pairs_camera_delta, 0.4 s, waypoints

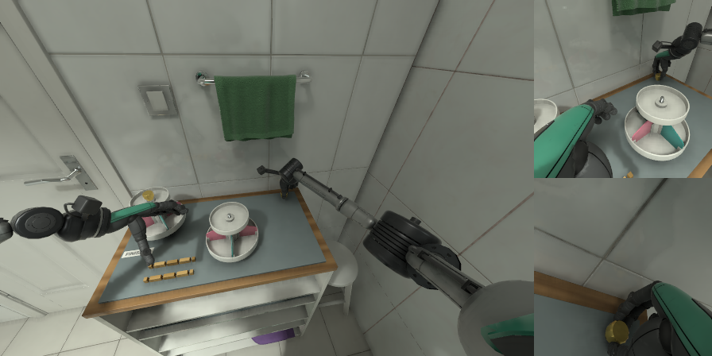R 77 66 779, -1 80 60, 16 -59 79, 23, tips 15 26 124, 23 66 125, 6 64 126, -10 40 65, -21 39 59. L -245 143 455, 56 71 43, -14 59 -79, 96, tips 15 28 114, 21 -120 114, 4 -122 116, -13 -122 112, -28 -118 91. Base. Camera 553, 1 -80 -60

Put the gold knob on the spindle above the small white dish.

R: position x=+0 y=-6 z=-5 rotation rx=-0.1 ry=+0.0 rz=+0.0 grip=-17 thumb thumb_x=+2 thumb_y=+29 thumb_z=-11 index index_x=-2 index_y=-14 index_z=-5 middle middle_x=+0 middle_y=-14 middle_z=-6 ring ring_x=+0 ring_y=+0 ring_z=-5 little little_x=+1 little_y=+0 little_z=-4 | L: position x=+1 y=+0 z=+1 thumb thumb_x=+0 thumb_y=+0 thumb_z=+0 index index_x=+0 index_y=+0 index_z=+0 middle middle_x=+0 middle_y=+0 middle_z=+0 ring ring_x=+0 ring_y=+0 ring_z=+0 little little_x=+0 little_y=+0 little_z=+0 | base forward=+0 left=+0 turn_left=+0.0
